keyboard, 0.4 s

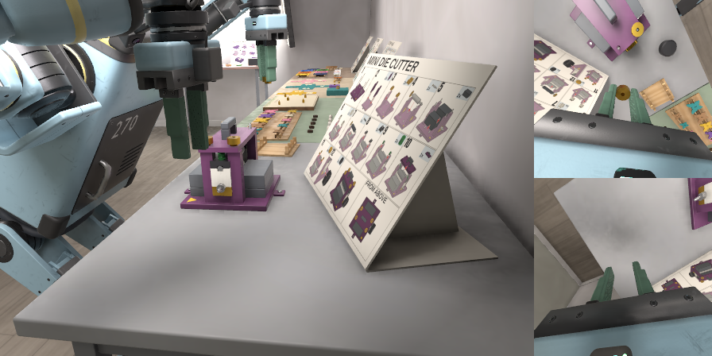R -100 123 494, 0 100 0, 36 0 93, 34. L -2 82 916, 1 100 1, -43 -1 90, 24. Base. Camera 311, -1 33 94, 100 4 0

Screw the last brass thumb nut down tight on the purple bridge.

L> a34 f43 s36 q19 x12
